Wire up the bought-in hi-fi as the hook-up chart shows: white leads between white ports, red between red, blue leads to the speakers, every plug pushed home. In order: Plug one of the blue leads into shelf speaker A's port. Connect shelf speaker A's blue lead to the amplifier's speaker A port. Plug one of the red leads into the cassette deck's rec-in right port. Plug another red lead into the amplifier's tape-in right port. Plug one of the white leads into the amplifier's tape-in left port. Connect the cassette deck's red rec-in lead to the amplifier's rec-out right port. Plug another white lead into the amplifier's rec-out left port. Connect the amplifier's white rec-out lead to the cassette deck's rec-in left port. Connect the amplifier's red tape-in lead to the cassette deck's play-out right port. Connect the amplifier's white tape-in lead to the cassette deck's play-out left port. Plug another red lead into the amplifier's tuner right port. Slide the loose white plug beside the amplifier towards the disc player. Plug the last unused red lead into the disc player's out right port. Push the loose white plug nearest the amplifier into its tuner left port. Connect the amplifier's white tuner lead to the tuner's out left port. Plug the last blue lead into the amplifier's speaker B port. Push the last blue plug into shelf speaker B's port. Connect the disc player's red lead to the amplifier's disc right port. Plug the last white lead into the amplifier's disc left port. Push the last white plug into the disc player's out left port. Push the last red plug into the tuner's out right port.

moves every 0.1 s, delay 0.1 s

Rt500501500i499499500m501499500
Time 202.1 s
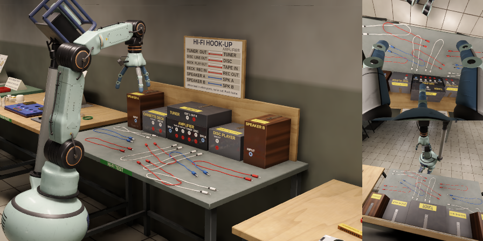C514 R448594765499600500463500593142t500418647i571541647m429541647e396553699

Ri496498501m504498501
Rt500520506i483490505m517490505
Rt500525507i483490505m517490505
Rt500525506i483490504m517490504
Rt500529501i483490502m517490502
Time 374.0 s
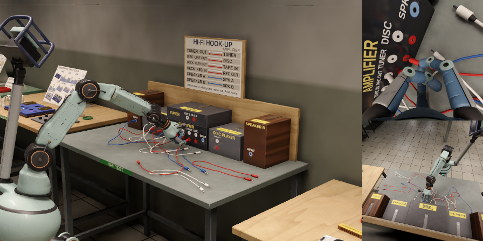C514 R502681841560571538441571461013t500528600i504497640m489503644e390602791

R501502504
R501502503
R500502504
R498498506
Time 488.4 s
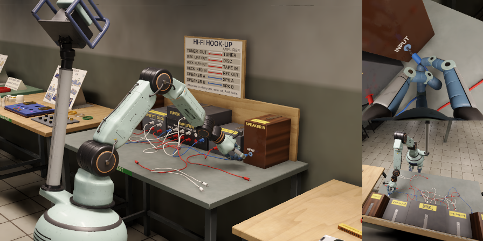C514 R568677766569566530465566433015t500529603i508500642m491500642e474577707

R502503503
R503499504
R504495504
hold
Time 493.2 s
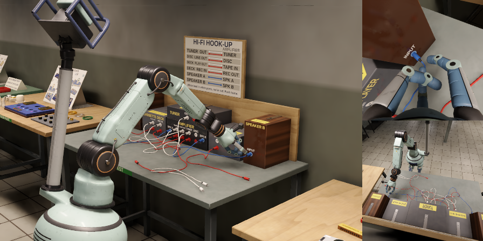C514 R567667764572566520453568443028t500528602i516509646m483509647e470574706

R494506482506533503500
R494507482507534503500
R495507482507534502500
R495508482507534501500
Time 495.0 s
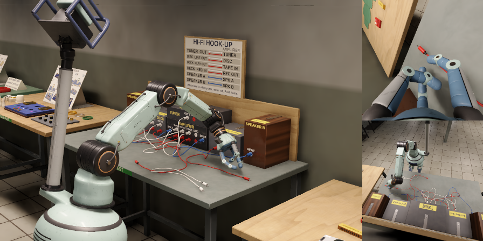C514 R560676739544571444456571555028t500528602i516509646m483509647e478592719

R505506493500499500500
R509511486500498500500
R512514482500497500500
R511516485
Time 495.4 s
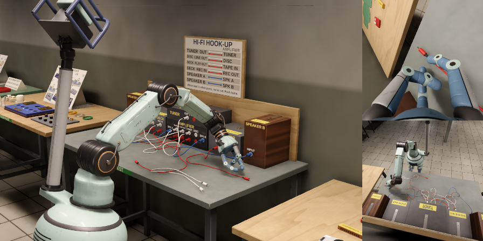C514 R563679734545571445455571554028t500528602i516509646m483509647e480593717

R506516491501499500500
R503514496
R501509499
R500505500i500501501
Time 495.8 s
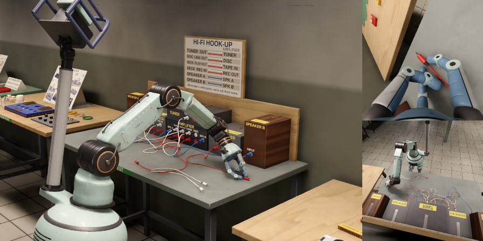C514 R566685731546571446454570554026t500528602i516508646m484507646e482594717

Ri501504502m499505501
Ri501508503m499508501
Ri501511504m498512502
Ri490502500m510502500
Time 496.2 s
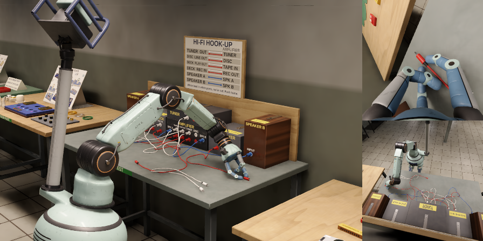C514 R566685731546571446454570554026t500528602i516507646m484508646e482594717

Ri484494492m515495493
hold
Ri494498495m506499496
Ri493500497m504503499
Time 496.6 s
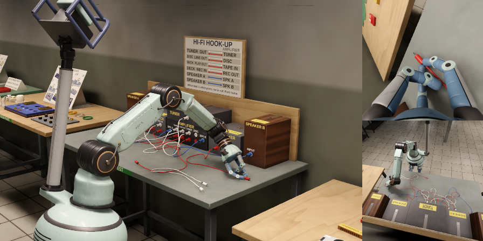C514 R566686731546571446454570554015t500528602i508503643m491504643e482595717

R500500500i492500496
Rt500500498
Ri492498496m503503500
hold
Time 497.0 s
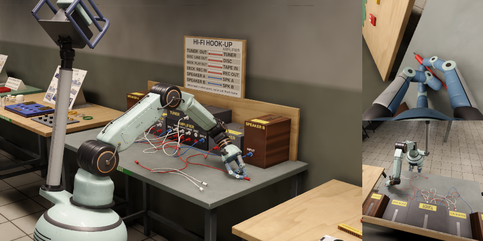C514 R566686731546571446454570554015t500528601i508504643m490504644e482595717

hold
R500496500
R500492500
R500490500t500500501
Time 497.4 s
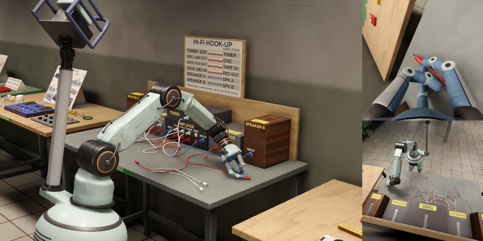C514 R566685731546571447454570554016t500528600i506503642m489507645e482594716

R500490500i492498495m506500498
R500494500t500500502i490497494
Ri489497493m506499497
Rt500500498i488497492
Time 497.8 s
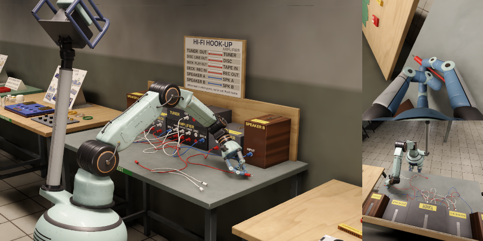C514 R566682731546571446454570554016t500528602i506503642m489507645e481592716

Rm507499497
Ri490495494m509495498
Ri487493490m514492491
hold
